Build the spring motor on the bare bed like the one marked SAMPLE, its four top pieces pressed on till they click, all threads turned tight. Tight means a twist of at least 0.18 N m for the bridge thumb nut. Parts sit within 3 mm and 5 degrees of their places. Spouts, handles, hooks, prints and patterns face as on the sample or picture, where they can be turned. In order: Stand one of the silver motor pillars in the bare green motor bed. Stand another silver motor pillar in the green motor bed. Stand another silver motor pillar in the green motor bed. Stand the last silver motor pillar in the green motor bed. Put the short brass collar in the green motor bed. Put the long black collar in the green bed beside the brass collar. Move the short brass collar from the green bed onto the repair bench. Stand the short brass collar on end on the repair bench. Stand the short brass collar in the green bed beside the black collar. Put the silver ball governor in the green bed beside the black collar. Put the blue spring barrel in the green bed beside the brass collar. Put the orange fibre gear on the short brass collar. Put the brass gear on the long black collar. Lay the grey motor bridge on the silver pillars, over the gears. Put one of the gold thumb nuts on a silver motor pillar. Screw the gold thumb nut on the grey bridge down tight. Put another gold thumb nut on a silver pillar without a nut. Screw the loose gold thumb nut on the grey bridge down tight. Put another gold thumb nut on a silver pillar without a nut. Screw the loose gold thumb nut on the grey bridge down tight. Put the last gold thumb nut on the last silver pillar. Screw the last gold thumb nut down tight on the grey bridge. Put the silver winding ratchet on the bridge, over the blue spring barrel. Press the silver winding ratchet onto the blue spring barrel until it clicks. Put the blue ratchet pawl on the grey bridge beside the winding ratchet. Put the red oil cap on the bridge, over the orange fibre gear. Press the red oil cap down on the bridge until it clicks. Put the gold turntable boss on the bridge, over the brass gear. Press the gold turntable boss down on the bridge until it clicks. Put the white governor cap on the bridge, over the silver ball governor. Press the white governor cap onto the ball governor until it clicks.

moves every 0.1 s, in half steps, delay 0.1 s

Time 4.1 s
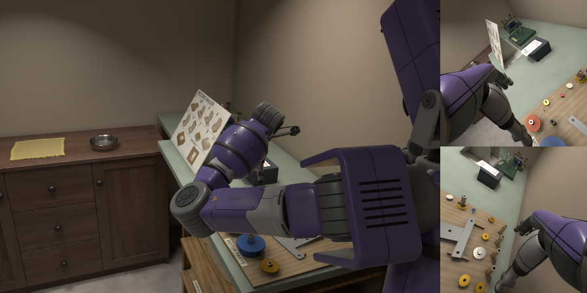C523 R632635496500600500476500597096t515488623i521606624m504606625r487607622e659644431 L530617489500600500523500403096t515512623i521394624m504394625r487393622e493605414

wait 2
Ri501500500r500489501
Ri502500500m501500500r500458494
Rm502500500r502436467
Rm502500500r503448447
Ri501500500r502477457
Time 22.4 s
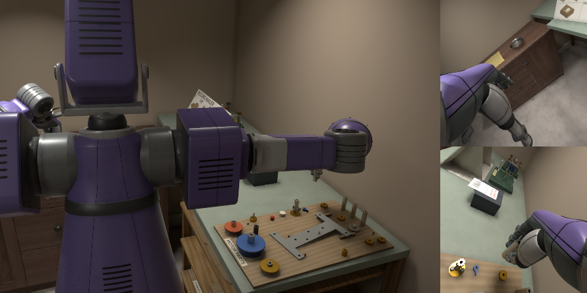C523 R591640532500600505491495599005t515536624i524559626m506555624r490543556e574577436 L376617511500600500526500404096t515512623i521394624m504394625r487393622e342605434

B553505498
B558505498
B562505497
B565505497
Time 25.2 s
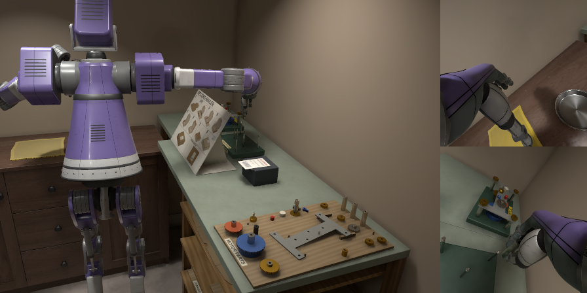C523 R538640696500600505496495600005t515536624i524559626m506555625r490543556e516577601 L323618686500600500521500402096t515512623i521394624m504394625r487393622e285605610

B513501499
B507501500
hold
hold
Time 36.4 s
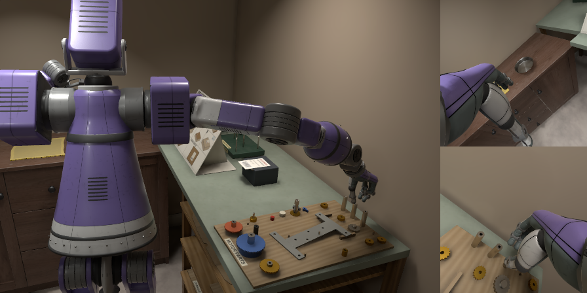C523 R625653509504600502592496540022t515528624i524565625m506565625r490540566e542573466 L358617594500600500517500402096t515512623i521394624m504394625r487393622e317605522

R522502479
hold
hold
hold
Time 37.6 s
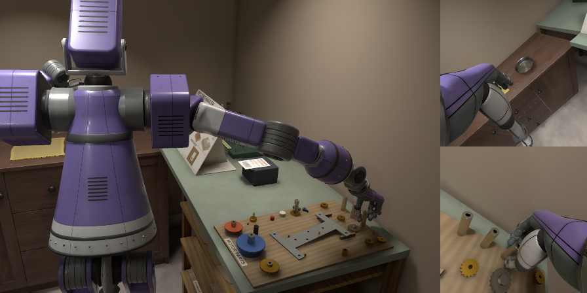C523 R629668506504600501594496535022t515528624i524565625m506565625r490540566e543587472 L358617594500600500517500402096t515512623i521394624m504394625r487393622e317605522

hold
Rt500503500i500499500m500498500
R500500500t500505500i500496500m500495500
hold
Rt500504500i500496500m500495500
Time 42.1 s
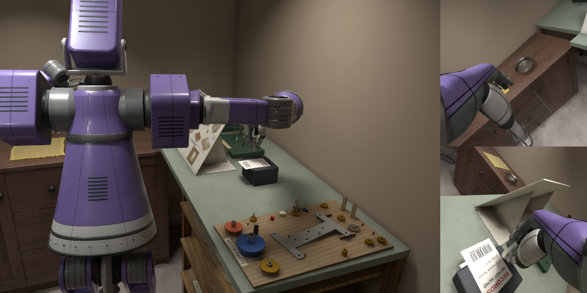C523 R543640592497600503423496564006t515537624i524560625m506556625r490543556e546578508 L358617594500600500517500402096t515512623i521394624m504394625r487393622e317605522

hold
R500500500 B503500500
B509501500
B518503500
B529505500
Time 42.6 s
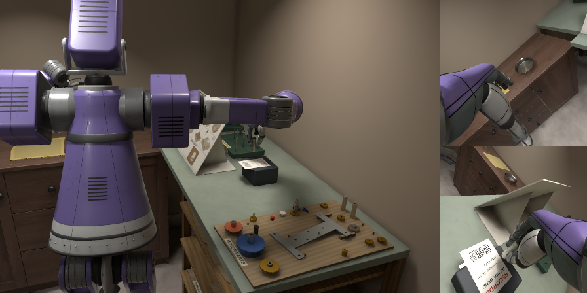C523 R543640592497600504424495564006t515537624i524560625m506556625r490543556e546578509 L358617595500600500517500402096t515512623i521394624m504394625r487393622e316605523

B539506500
B548507500
B555508500
B561509500
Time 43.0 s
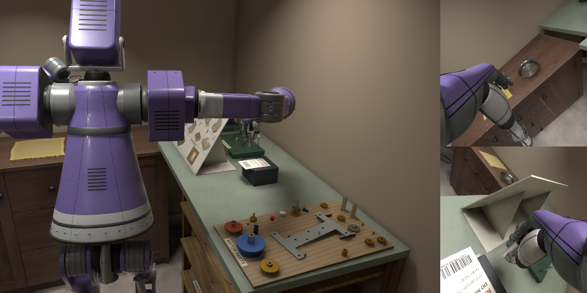C523 R538640607497600504424495564006t515537624i524560625m506556625r490543556e541578523 L353617609500600500517500402096t515512623i521394624m504394625r487393622e311605537

B565510500
B570511500
B572511501
B571510501
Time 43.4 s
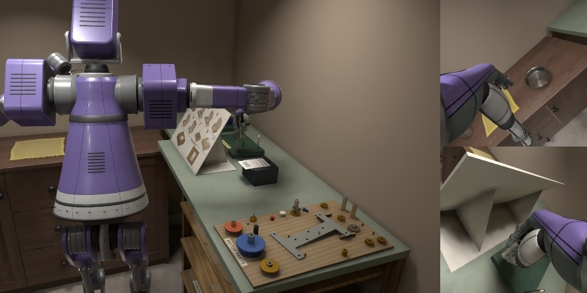C523 R529640632497600504424495564006t515537624i524560625m506556625r490543556e533578549 L345617635500600500517500402096t515512623i521394624m504394625r487393622e303605563

B570510500
B568510500
B565510500
B560509500
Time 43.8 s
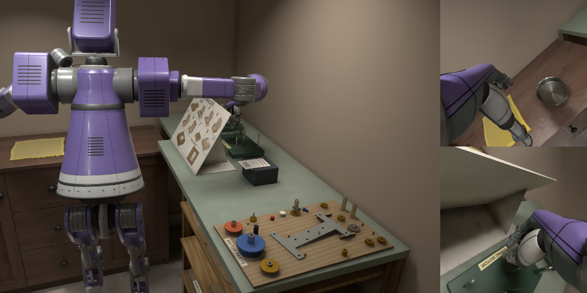C523 R520640660497600503424496564006t515537624i524560625m506556625r490543556e523578577 L336617663500600500517500402096t515512623i521394624m504394625r487393622e294605590

B552508500
B545507500
B535505500
Ri498490496m500497499 B527504500
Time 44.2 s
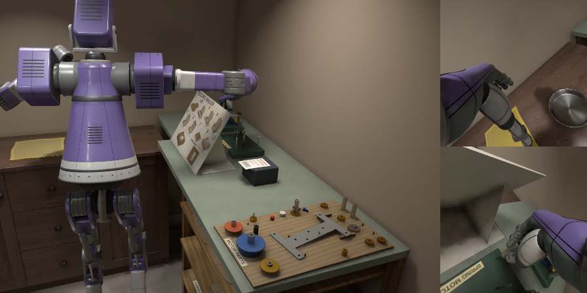C523 R512640682497600503424496564006t515537624i524560625m506556625r490543556e516578598 L328618685500600500517500402096t515512623i521394624m504394625r487393622e286605612

B516502500
hold
hold
hold
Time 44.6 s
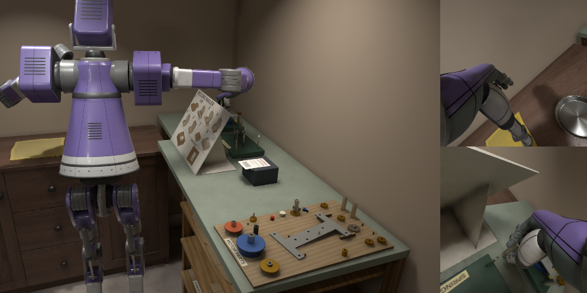C523 R510640690497600503424496564006t514537624i524559625m506557625r490543556e514578606 L325618692500600500517499402096t515512623i521394624m504394625r487393622e284605619

hold
hold
hold
hold
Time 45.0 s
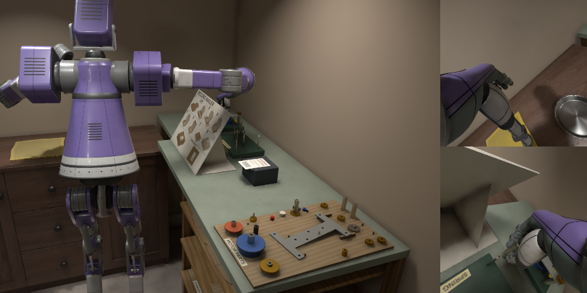C523 R510640689497600503424496564006t514536624i524559625m506557625r490543556e514578605 L326617691500600500517500402096t515512623i521394624m504394625r487393622e284605619

hold
hold
hold
R497504499500490500500
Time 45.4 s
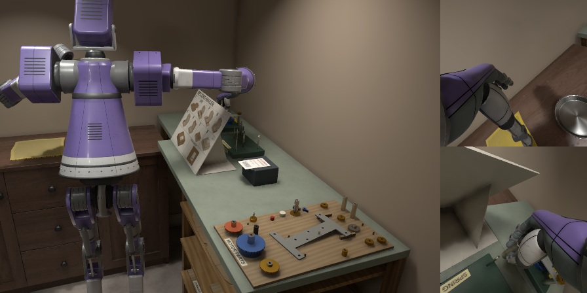C523 R510640689497600503424496564006t514536624i524559625m506557625r490543556e514578605 L326617691500600500517500402096t515512623i521394624m504394625r487393622e284605619

R495508496500478500500
R495510496498474501500
R495510496498478501500
R496508498500486500500t503512496i498491497m500495498
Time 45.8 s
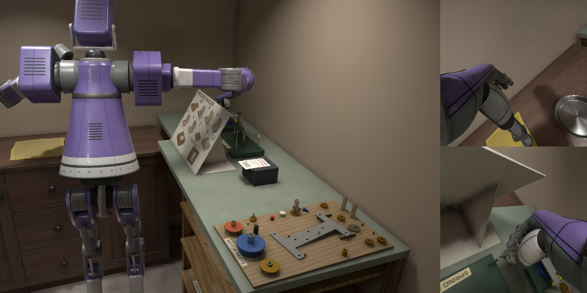C523 R510641688497600503417496555006t514536624i524559625m506557625r490543556e513577609 L326617691500600500517500402096t515512623i521394624m504394625r487393622e284605619

R499508498
R502506499
hold
R500500500
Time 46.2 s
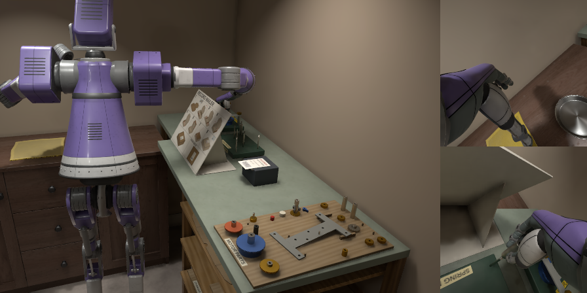C523 R509643688496600503413496550006t515536624i524559625m506557625r490543556e513577611 L326617691500600500517500402096t515512623i521394624m504394625r487393622e284605619

hold
hold
R500502500
R502504499501500502500
R502508499
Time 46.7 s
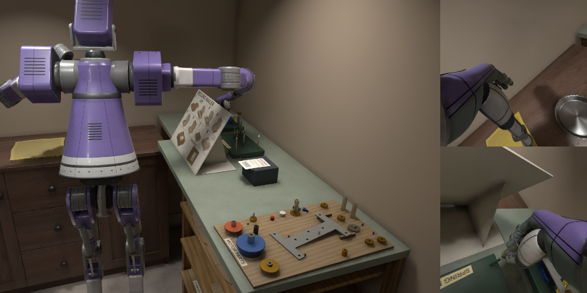C523 R509643688496600503413495550006t515536624i524559625m506557625r490543556e513577611 L326617691500600500517500402096t515512623i521394624m504394625r487393622e284605619

R500510500
R500512500
R500510500
R500506500
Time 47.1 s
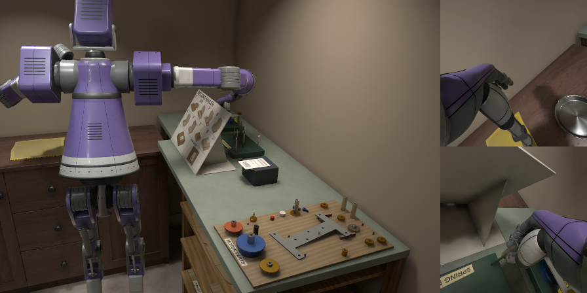C523 R509645688496600503413495550006t515536624i524559625m506557625r490543556e513577611 L326617691500600500517500402096t515512623i521394624m504394625r487393622e284605619

hold
hold
R500516500
R500534500
R500544500
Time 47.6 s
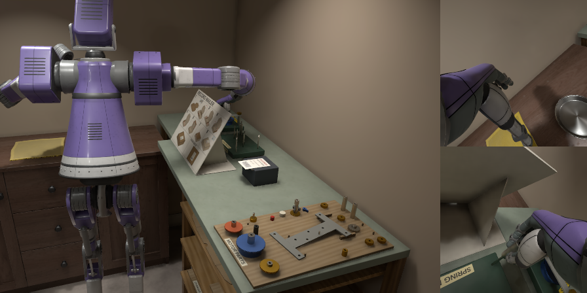C523 R509647688496600503413495550006t515536624i524559625m506557625r490543556e512577612 L326617691500600500517500402096t515512623i521394624m504394625r487393622e284605619

R500544500
R500544500
R500544500
R500542500
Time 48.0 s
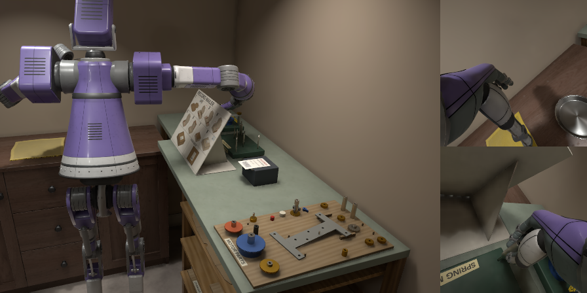C523 R510655688496600503413495550006t515536624i524559625m506556625r490543556e511578616 L326617691500600500517500402096t515512623i521394624m504394625r487393622e284605619

R500538500
R500522500
hold
hold
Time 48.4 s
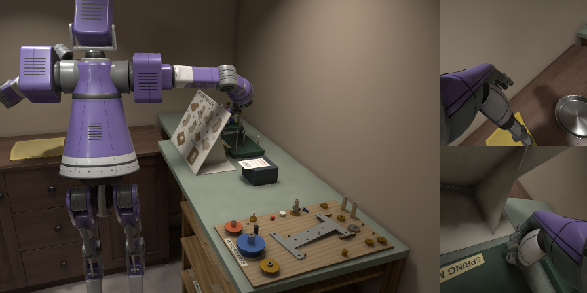C523 R509663688496600503413495550006t515536624i524559625m506556625r490543556e510580620 L326617691500600500517500402096t515512623i521394624m504394625r487393622e284605619

hold
R500502500t501506498i499495498m500498499
Rt500499500i500499500m500499500
Ri500501500m500501500
Rt500499500i500502500m500502500
Rt500499500i500503500m500503500
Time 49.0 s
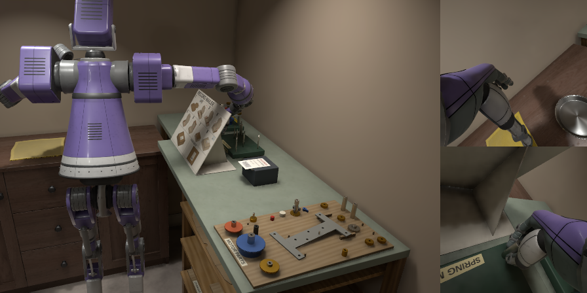C523 R509663688496600503413495550009t515534624i524560625m506556625r490543556e510580620 L326617691500600500517500402096t515512623i521394624m504394625r487393622e284605619

Rt500498500i500503500m500504500
Rt500495500i500505500m500508500r500499504
Ri500503500r500499505
Ri500501500m500504500r500499505
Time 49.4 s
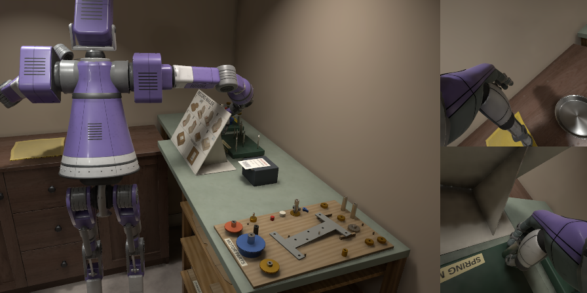C523 R509663688496600503413495550018t515531624i524565625m506563625r490542558e510580620 L326617691500600500517500402096t515512623i521394624m504394625r487393622e284605619

Rr500499505
Rr500499505
Rr500499504
hold
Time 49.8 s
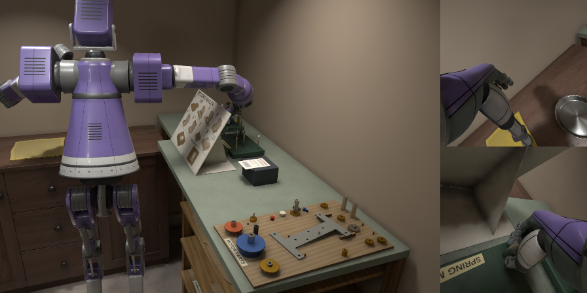C523 R509663688496600503413495550021t515529624i524565625m506565625r490541564e510580620 L326617691500600500517500402096t515512623i521394624m504394625r487393622e284605619

hold
R500478500i500501500
R502452499
R506420491
R516404481498504501500
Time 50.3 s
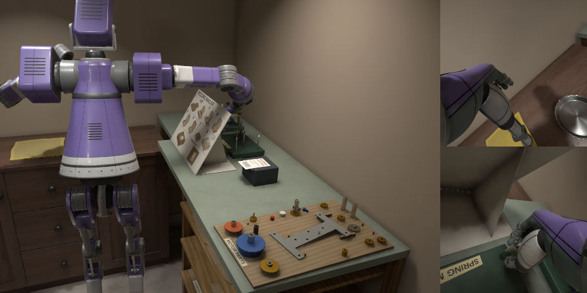C523 R510659688496600503413495550021t515529624i524565625m506565625r490540566e511579617 L326617692500600500517500402096t515512623i521394624m504394625r487393622e284605619

R535414465498522501500
R550446448500542500500
R565478430500556500500
R575494419500562500500
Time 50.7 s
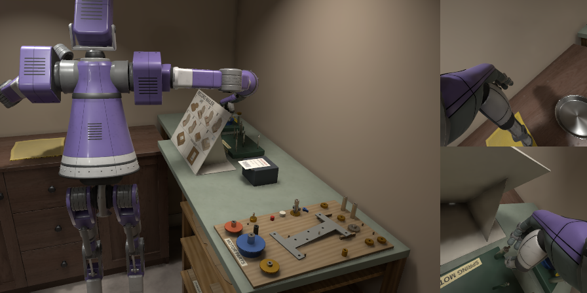C523 R516643681496600503421495562021t515529624i524566625m506565625r490540566e514578602 L326618692500600500517500402096t515512623i521394624m504394625r487393622e284605619

R579506414500562500500
R582508412500562500500
R582508415500560500500
R582508412500562500500
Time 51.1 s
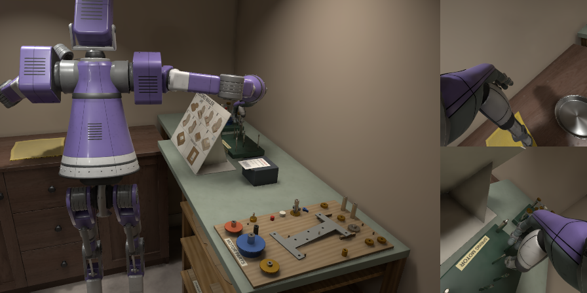C523 R532643665498600505455495589021t515529624i524566625m506565625r490540566e514578579 L326617691500600500517500402096t515512623i521394624m504394625r487393622e284605619

R580510413500562500500
R580508416500560500500
R582508415500560500500e484476456
R580508416500560500500
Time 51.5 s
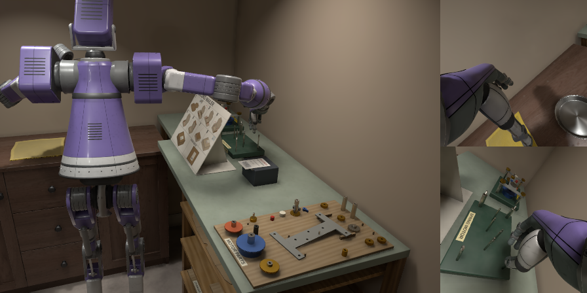C523 R549644647500600505497495600021t515529624i524566625m506565625r490540566e510576565 L326617691500600500517500402096t515512623i521394624m504394625r487393622e284605619

R576510418499558498500
R569512425499554498500
R547520450500536500500
R525526475500518500500
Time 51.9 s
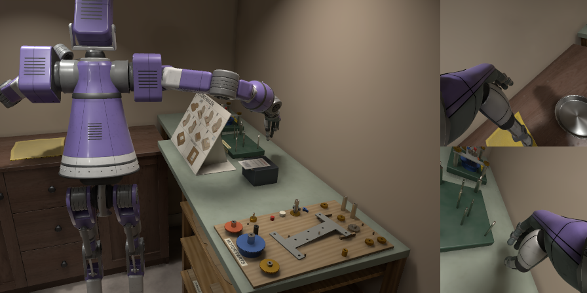C523 R564646630502600504538495593021t515529624i524566625m506565625r490540566e507571558 L326617691500600500517500402096t515512623i521394624m504394625r487393622e284605619

R509522492
R503510498499502498500
hold
hold
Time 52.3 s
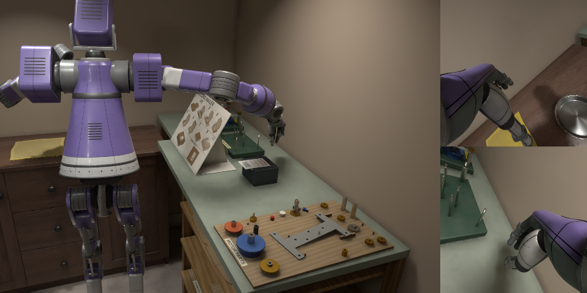C523 R568650627502600504545495589021t515529624i524566625m506565625r490540566e507572558 L326617691500600500517500402096t515512623i521394624m504394625r487393622e284605619

B499500500
B494499500
B483498500
B470496500
